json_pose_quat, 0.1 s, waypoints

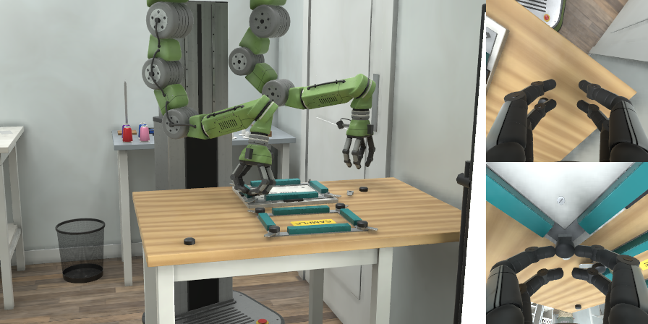R 418 -127 38, 10 -25 -96, 92 38 0, 24, tips 18 -23 131, 18 18 131, -18 14 130, -18 -13 130. L 397 338 75, 0 0 -100, -18 98 0, 34, tips 19 25 146, 18 -25 147, -18 -25 147, -18 25 147. Base. Camera 1862 -1165 509, -80 56 -20, 57 82 0
{"right": {"position": [0.418, -0.127, 0.038], "rotation": [0.113, 0.550, 0.824, -0.078], "gripper": 0.024, "thumb": [0.018, -0.023, 0.131], "index": [0.018, 0.018, 0.131], "middle": [-0.018, 0.014, 0.130], "ring": [-0.018, -0.013, 0.130]}, "left": {"position": [0.397, 0.338, 0.075], "rotation": [0.001, -0.091, 0.996, -0.002], "gripper": 0.034, "thumb": [0.019, 0.025, 0.146], "index": [0.018, -0.025, 0.147], "middle": [-0.018, -0.025, 0.147], "ring": [-0.018, 0.025, 0.147]}, "base": [0.000, 0.000, 0.000]}

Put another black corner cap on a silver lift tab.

{"right": {"position": [0.418, -0.126, 0.035], "rotation": [0.113, 0.550, 0.824, -0.081], "gripper": 0.010, "thumb": [0.018, -0.020, 0.130], "index": [0.018, 0.014, 0.129], "ring": [-0.018, -0.012, 0.130]}, "left": {"position": [0.396, 0.338, 0.075], "index": [0.018, -0.025, 0.146]}}
